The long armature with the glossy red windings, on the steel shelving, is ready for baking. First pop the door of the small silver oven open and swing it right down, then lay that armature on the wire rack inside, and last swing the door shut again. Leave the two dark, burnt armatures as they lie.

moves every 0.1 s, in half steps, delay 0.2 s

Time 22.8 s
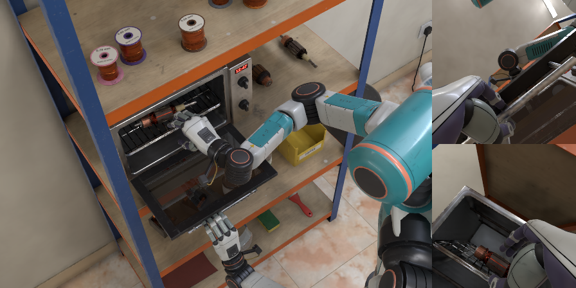C554 R452805489439561551463421549041t515519621i521575623m504576622r487576619l472578607e545808513 L474847451447467578481594527009t515465622i521441622m504440623r488440619l473438608e544847374

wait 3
R500500500
hold
R500500500
hold
hold
R506500501496498497500
R514500500493496493500
R528500502489496491500
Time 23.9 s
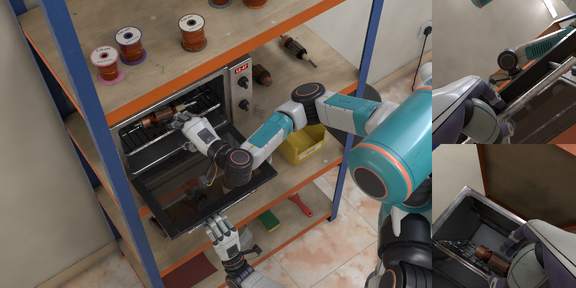C554 R452806489440563550461423550041t515519621i521575623m504576622r487576619l472578607e546808513 L474848451447467578481594527009t515465622i521441622m504440623r488440619l473438608e544847374

R538504503484494486500
R546506502478490481500e532486530
R552506503477490479500
R556506503475490477500
R554508503475488477500
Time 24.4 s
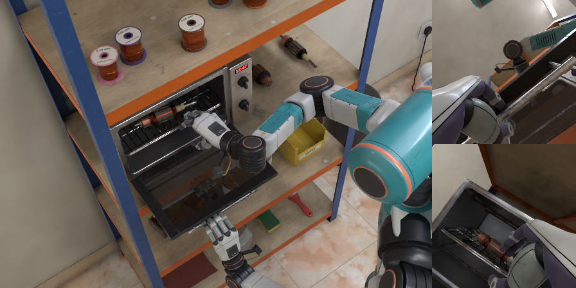C554 R463807489447577535447438558041t515519621i521575623m504576622r487576619l472578607e553806520 L474847451447467578481594527009t515465622i521441622m504440623r488440619l473438608e544847374

R554508503477488477500
R554508503477490475500
R554508505477490473500
R556510507477490475500e546468530
R565514514479490475500
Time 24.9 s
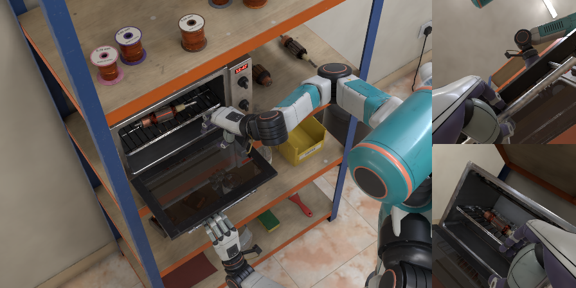C554 R480811489467594508428470562041t515519621i521575623m504576622r487576619l472578607e565801528 L474847451447467578481594527009t515465622i521441622m504440623r488440619l473438608e544847374

R572518521479492475500
R579520528479492475500 L502492498
R586524533479492473500 L500484498496500497500e506506472
R590524536479494473500 L500468498489502492500e513512443
R586524533479494475500 L503448496483502490500e523516428
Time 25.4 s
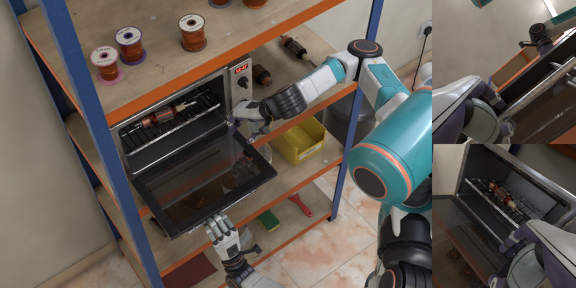C554 R500817495489599489420498560041t515519621i521575623m504576622r487576619l472578607e589786538 L474846451447468579482595526009t515465622i521441622m504441623r488440620l473438608e544848371

R579522530483494478500 L502428500479502487500e528514425
R567518529484496480500 L499414504476502485500
R548514520488498486500 L495410509472502482500
R528508514493498491500 L490408515472502480500
R513502506 L485410522472502480500m500498501
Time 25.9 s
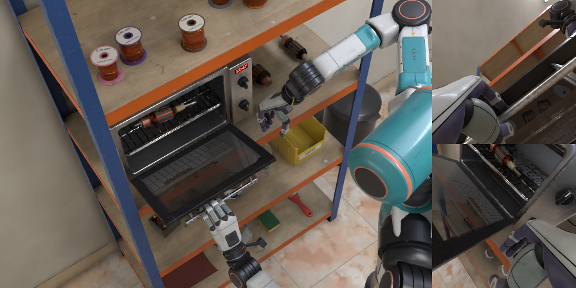C554 R521822503508596473419522555041t515519621i521575623m504576622r487576619l472578607e611755537 L474827452446493584496600505009t515465622i521441622m504441623r488440620l473438608e549851353

L480412530472502482500
R500500500 L475418537470500482500
L472422543470500482500m499498500
L469428548470500480500
L465434552470498480500
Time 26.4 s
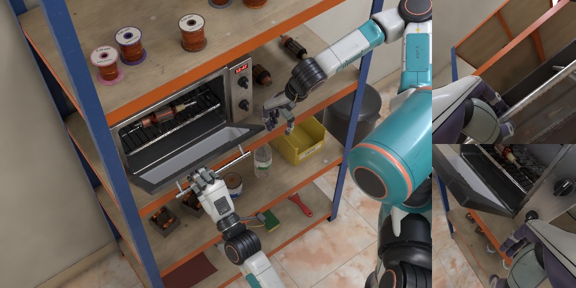C554 R522823503510595472419524554041t515519621i521575623m504576622r487576619l472578607e612753537 L468805461449526582515596478009t515465622i521441622m504441623r488440620l473438608e535844351

L462440556470498482500m500498501e406430544
L460446559470498482500
L460456559472498482500
L464466556474498484500
L472476543479498487500
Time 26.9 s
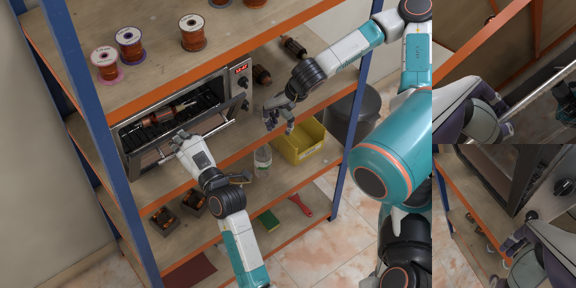C554 R522823503510596472419524554041t515519621i521575623m504576622r487576619l472578607e612753537 L457791477456557570532582453009t515465622i521441622m504440623r488440620l473438608e510825365

L480484530485500492500m501499500
L485488520489500494500m501500500
L488492517493500495500
L492494515494500497500m500501500
L492494513494498497500
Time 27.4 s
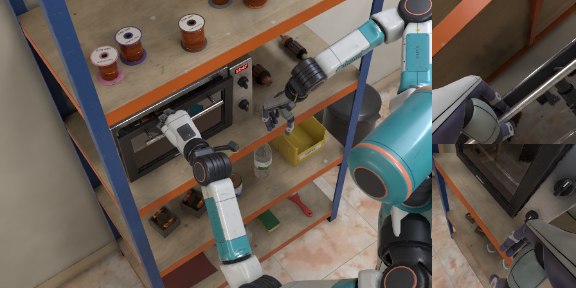C554 R522823503510596472419524554041t515519621i521575623m504576622r487576619l472578607e612753537 L451787485461570560539571442010t515465622i521439622m505439623r488440620l473438608e502811373

L493496509496498497500
L495496505498500500500
L498498502498500500500
hold
hold
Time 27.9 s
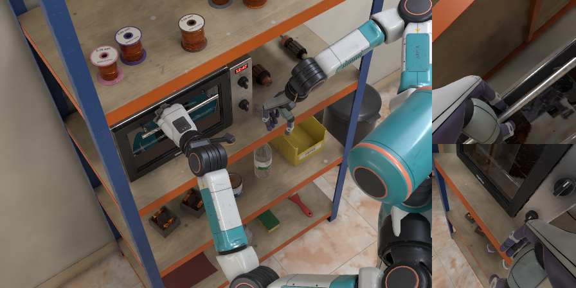C554 R522823503510595472419524554041t515519621i521575623m504576622r487576619l472578607e612753537 L450787487462572558540569440009t515465622i521440622m504440623r488440620l473438608e501808376

hold
Lt500502500i500498500m500499500r500498500l500499500
Lt500505500i500495501m500495500r500495500l500495500
Lt500508500i500492501m500492500r500492500l500492500
Lt500508500i500493501m500492500r500493500l500492500
Lt500505500i500495500
Li500498500r500498500
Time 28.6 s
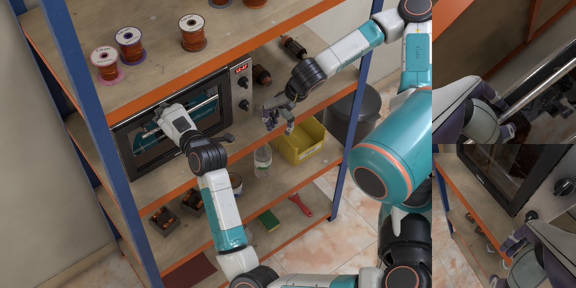C554 R522823503510595472419524554041t515519621i521575623m504576622r487576619l472578607e612753537 L450787487462572558540569440021t515470622i521434623m504434623r488434620l473432608e501808376

Li500495500
Li500497500
Li500498499
L502496498t500501500i500497499m500499500r500499500l500499500
L505492493
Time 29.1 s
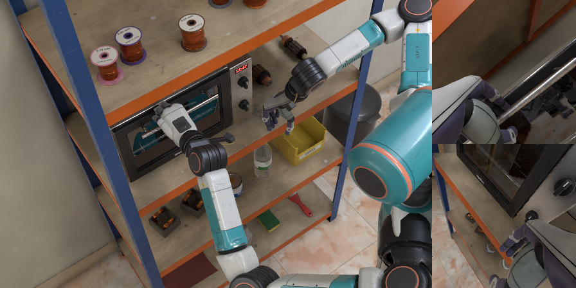C554 R522823503510595472419524554041t515519621i521575623m504576622r487576619l472578607e612753537 L450787487462572558540569440028t515474622i521431623m504431623r488431620l473428608e501808376

L510486485i500499500
L515482480502500500500i500501501
L520478472
L523478467504500503500t500503500i500498500m500498500r500497500l500498500
L526484459509500507500t500506500i500494500m500494500r500494500l500494499
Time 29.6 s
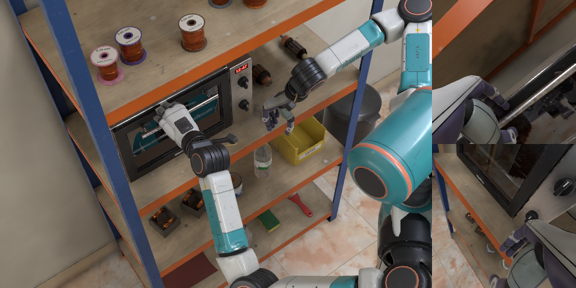C554 R522823503510595472419524554041t515519621i521575623m504576622r487576619l472578607e612753537 L453783484462572558540570441030t515475622i521429623m504430623r488430620l473427608e501808373

L530492454515502510500t500509500i500491500m500491500r500491500l500492499
L533502450519502511500t501508500i500493500r500493500l499493499
L532508454519500511500
L525506465513500510500
L515504480509500507500t500501500l500499500
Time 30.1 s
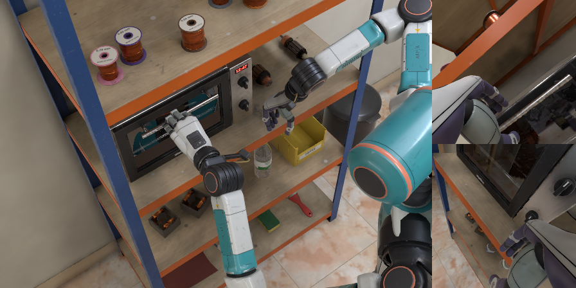C554 R522823503510595472419525554041t515519621i521575623m504576622r487576619l472578607e612753537 L460781472457561567534579450048t515484622i521421623m504421623r487421620l472419607e507821361

L505502491
hold
hold
hold
hold
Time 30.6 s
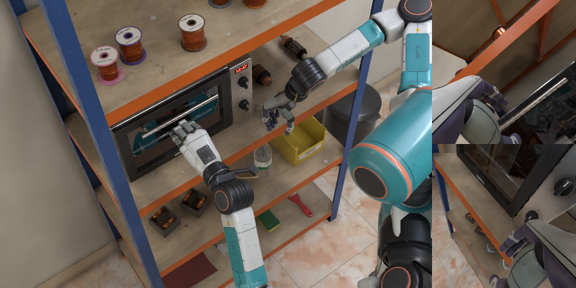C554 R522823503510595472419524554041t515519621i521575623m504576622r487576619l472578607e612753537 L463781468454555570531584454050t515485622i521420623m504420623r487420620l472418606e510824359

hold
hold
hold
hold
hold
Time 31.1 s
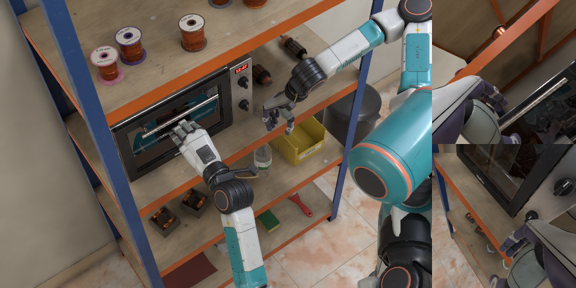C554 R522823503510595472419524554041t515519621i521575623m504576622r487576619l472578607e612753537 L463782468454555570531583454050t515485622i521420623m504420623r487420620l472418606e510824359

hold
hold
hold
hold
hold
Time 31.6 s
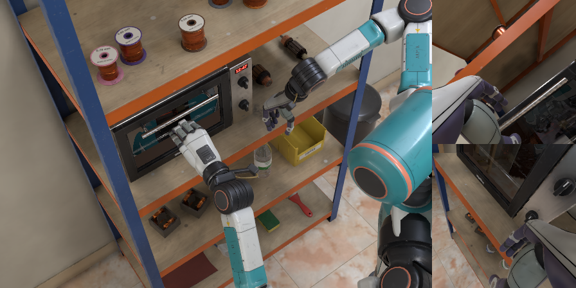C554 R522823503510595472419524554041t515519621i521575623m504576622r487576619l472578607e612753537 L463782468454555570531583454050t515485622i521420623m504420623r487420620l472418606e510824359

done
